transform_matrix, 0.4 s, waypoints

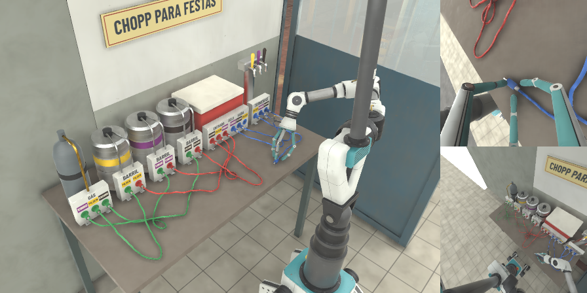R 415 -131 825, -12 50 -86, 21 -83 -51, 34, tips 0 -23 199, 21 12 199, -20 12 199. Base. Camera -389 1072 1973, 56 -56 -61, -70 -71 1
matrix: 0.971 0.205 -0.123 0.415 0.240 -0.832 0.500 -0.131 0.000 -0.515 -0.857 0.825; gripper: 0.034; thumb: 0.000 -0.023 0.199; index: 0.021 0.012 0.199; middle: -0.020 0.012 0.199
base: 0.000 0.000 0.000

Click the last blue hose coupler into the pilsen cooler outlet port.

matrix: 0.971 0.206 -0.122 0.414 0.240 -0.832 0.500 -0.130 0.001 -0.515 -0.857 0.810; gripper: 0.032; thumb: 0.000 -0.021 0.199; index: 0.019 0.011 0.199; middle: -0.018 0.011 0.199
